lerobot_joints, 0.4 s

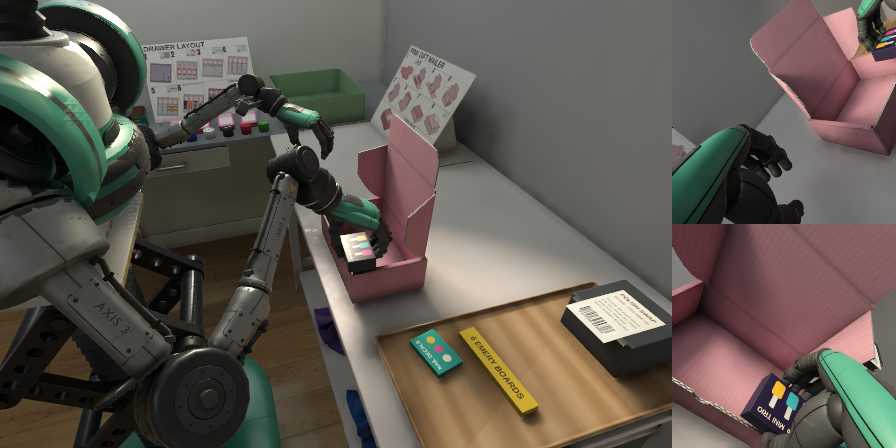R joints 34 33 -48 123 14 -92 55, 451 -81 884, 1 0 -100, 100 0 1, 47, tips 15 14 125, 21 77 125, 4 76 125, -13 74 121, -27 74 109. L joints -3 32 14 126 59 -68 -23, 450 253 921, 24 -16 -96, -80 53 -29, 34, tips 15 -22 124, 21 -71 125, 4 -72 125, -12 -72 122, -28 -74 110. Torso joints 270. Base. Camera 274 -613 1346, 20 78 -59, 96 -27 -3
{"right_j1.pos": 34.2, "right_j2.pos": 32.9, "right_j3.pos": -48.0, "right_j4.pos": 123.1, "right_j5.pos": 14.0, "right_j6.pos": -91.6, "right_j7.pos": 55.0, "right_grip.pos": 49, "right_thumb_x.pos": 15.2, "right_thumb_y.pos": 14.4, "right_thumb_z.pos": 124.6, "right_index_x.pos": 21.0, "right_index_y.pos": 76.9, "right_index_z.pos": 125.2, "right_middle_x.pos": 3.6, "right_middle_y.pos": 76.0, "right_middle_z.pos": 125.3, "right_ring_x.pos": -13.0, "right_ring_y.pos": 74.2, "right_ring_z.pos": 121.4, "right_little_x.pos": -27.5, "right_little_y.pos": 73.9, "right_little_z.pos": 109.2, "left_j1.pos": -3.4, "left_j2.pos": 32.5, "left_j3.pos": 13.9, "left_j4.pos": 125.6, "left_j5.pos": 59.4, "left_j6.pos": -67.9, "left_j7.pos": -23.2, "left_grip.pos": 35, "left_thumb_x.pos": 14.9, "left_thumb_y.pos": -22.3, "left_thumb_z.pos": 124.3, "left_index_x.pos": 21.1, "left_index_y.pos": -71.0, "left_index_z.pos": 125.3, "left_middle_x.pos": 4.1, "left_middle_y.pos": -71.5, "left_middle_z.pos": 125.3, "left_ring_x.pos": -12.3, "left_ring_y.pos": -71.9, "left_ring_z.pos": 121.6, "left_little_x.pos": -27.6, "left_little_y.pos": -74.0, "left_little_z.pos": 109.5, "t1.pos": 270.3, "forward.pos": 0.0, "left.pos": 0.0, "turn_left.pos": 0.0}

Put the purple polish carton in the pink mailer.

{"right_j1.pos": 42.5, "right_j2.pos": 14.5, "right_j3.pos": -55.7, "right_j4.pos": 105.8, "right_j5.pos": 7.9, "right_j6.pos": -93.2, "right_j7.pos": 57.1, "right_grip.pos": 33, "right_thumb_x.pos": 14.8, "right_thumb_y.pos": 26.3, "right_thumb_z.pos": 123.4, "right_index_x.pos": 21.0, "right_index_y.pos": 70.6, "right_index_z.pos": 124.3, "right_middle_x.pos": 3.7, "right_middle_y.pos": 73.1, "right_middle_z.pos": 124.7, "right_ring_x.pos": -12.7, "right_ring_y.pos": 72.2, "right_ring_z.pos": 121.3, "right_little_x.pos": -27.5, "right_little_y.pos": 73.7, "right_little_z.pos": 109.2, "left_j1.pos": -3.4, "left_j2.pos": 32.5, "left_j3.pos": 14.0, "left_j4.pos": 125.6, "left_j5.pos": 59.5, "left_j6.pos": -67.9, "left_j7.pos": -23.2, "left_grip.pos": 35, "left_thumb_x.pos": 15.1, "left_thumb_y.pos": -22.5, "left_thumb_z.pos": 124.0, "left_index_x.pos": 21.1, "left_index_y.pos": -71.2, "left_index_z.pos": 125.3, "left_middle_x.pos": 4.1, "left_middle_y.pos": -71.6, "left_middle_z.pos": 125.3, "left_ring_x.pos": -12.7, "left_ring_y.pos": -72.7, "left_ring_z.pos": 121.6, "left_little_x.pos": -27.6, "left_little_y.pos": -74.6, "left_little_z.pos": 109.5, "t1.pos": 270.1, "forward.pos": 0.1, "left.pos": 0.0, "turn_left.pos": 0.0}
